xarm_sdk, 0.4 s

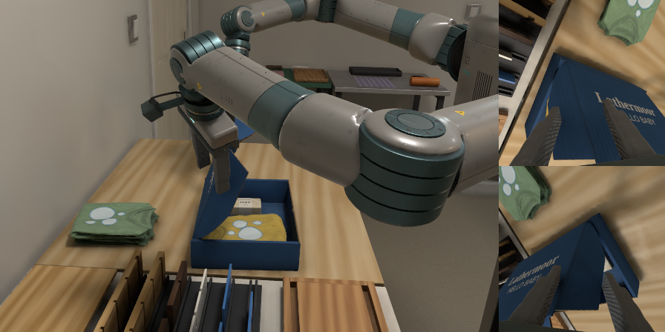R 633 -162 211, 0 48 -88, -60 -70 -38, 60. L 641 164 210, -1 -47 -88, 58 -72 38, 61. Base. Camera 539 981 557, 4 -93 -37, -100 -5 3
right.set_servo_cartesian([632.8, -161.7, 211.0, -156.4, 16.6, -33.8])
right.set_gripper_position(401)
left.set_servo_cartesian([641.0, 163.7, 209.6, 156.6, 16.4, 31.6])
left.set_gripper_position(403)
base.move(0.0, 0.0, 0.0)

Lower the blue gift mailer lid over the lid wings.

right.set_servo_cartesian([631.7, -160.8, 211.9, -156.5, 16.7, -32.8])
right.set_gripper_position(437)
left.set_servo_cartesian([635.2, 165.9, 210.7, 156.6, 16.5, 32.7])
left.set_gripper_position(443)
